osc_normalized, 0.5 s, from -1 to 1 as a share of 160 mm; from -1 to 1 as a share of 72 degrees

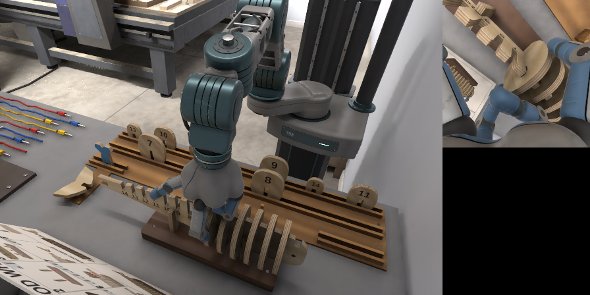R 650 -38 119, 1 0 -100, -9 100 0, 84, tips 0 -126 136, 71 0 158, 0 -23 98, -31 0 160. Base. Camera 950 130 578, -69 -35 -63, -47 88 3

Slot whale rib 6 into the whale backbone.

[0.001, 0.003, -0.012, 0.000, 0.000, 0.000, -0.04, 0.000, 0.000, 0.000, 0.169, 0.000, -0.006, 0.000, 0.000, 0.000, -0.166, 0.000, 0.037, 0.000, 0.000, 0.000]
